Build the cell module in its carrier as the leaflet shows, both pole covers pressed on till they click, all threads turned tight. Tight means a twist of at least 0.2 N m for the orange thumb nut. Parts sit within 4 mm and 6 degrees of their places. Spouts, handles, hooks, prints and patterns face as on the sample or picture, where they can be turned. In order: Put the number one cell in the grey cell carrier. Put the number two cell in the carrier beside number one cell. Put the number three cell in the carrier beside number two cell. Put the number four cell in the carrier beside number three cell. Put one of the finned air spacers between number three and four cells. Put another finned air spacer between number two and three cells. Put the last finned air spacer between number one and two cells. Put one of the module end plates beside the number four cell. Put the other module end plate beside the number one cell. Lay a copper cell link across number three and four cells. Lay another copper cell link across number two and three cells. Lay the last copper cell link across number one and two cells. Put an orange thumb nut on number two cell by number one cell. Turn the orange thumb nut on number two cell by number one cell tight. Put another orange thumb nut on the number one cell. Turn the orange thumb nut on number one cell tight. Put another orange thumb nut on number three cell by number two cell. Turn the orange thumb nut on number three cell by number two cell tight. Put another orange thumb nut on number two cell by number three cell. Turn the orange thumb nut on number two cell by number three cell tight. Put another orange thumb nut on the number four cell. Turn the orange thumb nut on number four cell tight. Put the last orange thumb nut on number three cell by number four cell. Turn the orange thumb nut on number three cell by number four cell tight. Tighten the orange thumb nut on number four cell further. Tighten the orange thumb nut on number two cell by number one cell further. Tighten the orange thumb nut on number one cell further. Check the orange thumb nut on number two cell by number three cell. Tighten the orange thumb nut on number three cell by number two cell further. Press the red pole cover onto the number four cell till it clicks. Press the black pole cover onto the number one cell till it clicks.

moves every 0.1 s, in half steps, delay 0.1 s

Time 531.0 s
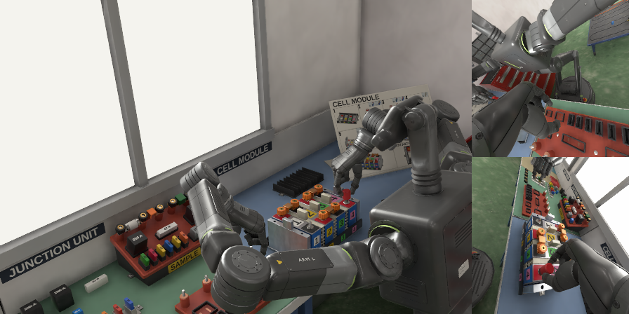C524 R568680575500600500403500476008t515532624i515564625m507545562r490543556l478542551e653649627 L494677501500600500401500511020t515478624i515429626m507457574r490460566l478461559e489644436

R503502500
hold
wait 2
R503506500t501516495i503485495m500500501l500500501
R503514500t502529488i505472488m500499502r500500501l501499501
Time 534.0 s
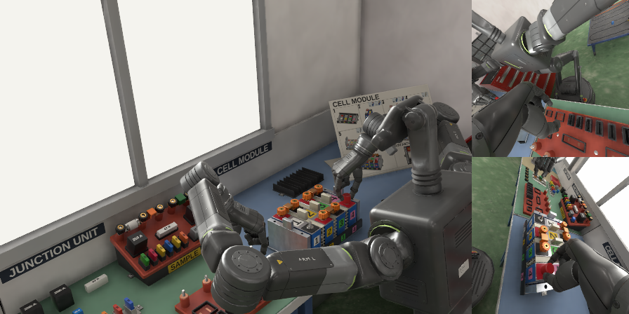C524 R568684575500600499403500476006t514533624i515563624m506545562r490543556l478542551e654651627 L494677501500600500401500511020t515478624i515429626m507457574r490460566l478461559e489644436

R501498499500500500500
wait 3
Rt506540479i507463480
Rt502521492i503481493
Rt500499500i499500500
Ri500501500
Rt500499500i500501500
Rt500499500i500502500
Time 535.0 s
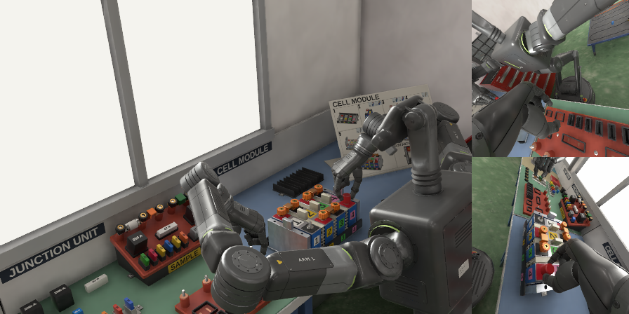C524 R568684575500600499403500476010t513530624i515565625m506545562r490543556l478542551e654651627 L494677501500600500401500511020t515478624i515429626m507457574r490460566l478461559e489644436

Rt500498500i500503500
Rt501493500i500505500m500499505r500500503l500499501
Rm500498507r500498506l501498505
Rt501497500i500501500m500498507r500499503l500498504
Rm500500506r500498505l501498506
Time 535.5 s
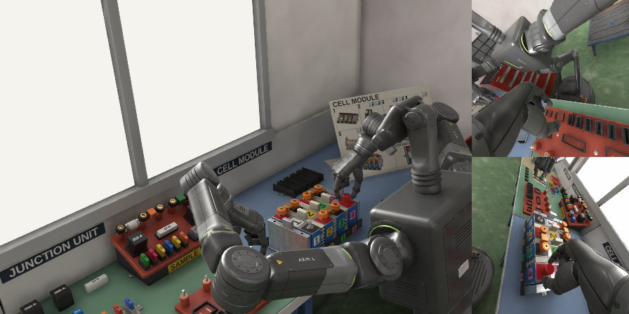C524 R568684575500600499403500476017t514524624i515570625m506543567r490542559l478541553e654651627 L494677501500600500401500511020t515478624i515429626m507457574r490460566l478461559e489644436

Rm500500502
Rm500500502r500498503l501500504
Rm500500502r500500502l500500502
Rr500500502
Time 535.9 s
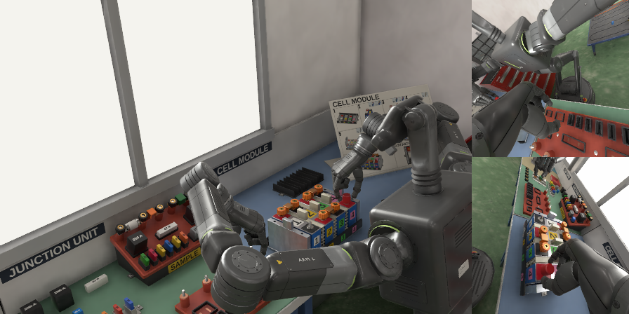C524 R568684575500600499403500476017t514524624i515570625m506542572r490540564l479539559e654651627 L494677501500600500401500511020t515478624i515429626m507457574r490460566l478461559e489644436

hold
R503492500m500501501
R503468500
R503446503501498499500
R512444508501486499500
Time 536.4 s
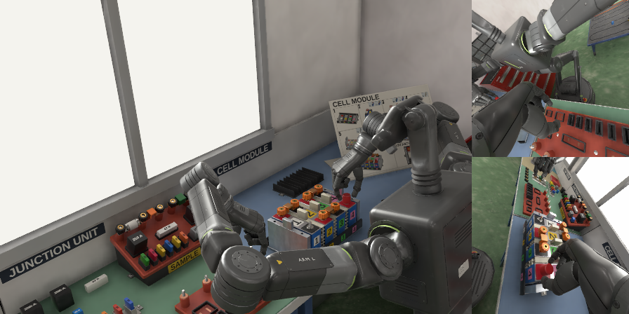C524 R568682575500600499403500476017t514524624i515570625m506543574r490540566l479539560e653650627 L494677501500600500401500511020t515478624i515429626m507457574r490460566l478461559e489644436

R521458513500472500500
R526476518499464501500
R527490521500460500500
R525498520500460500500
